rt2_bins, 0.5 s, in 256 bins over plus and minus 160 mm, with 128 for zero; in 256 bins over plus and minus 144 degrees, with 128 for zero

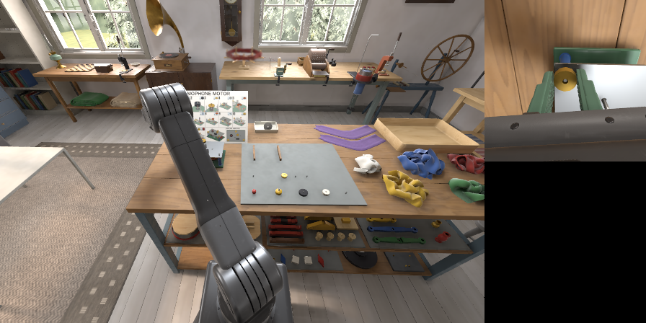R 641 349 92, 0 0 -100, 99 13 0, 27. Base. Head 3 41. Camera -84 6 679, 75 3 -66, 5 -100 0

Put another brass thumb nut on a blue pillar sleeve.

0 128 128 128 128 128 72 255 128 128 128 128 128
